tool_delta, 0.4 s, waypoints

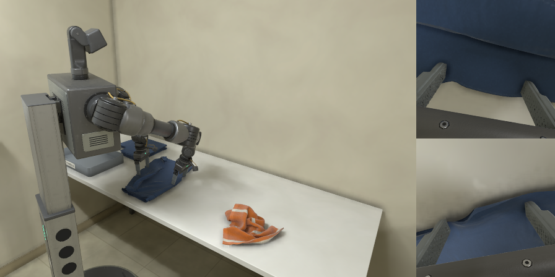R -136 830 1503, -27 95 15, -48 0 -88, 101. L -361 835 1612, 5 100 -2, -29 0 -96, 101. Base. Camera 850, 1 36 93, 100 -4 0

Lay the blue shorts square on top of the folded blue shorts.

R497500496500501500500 L500500502500500500501 B500500500
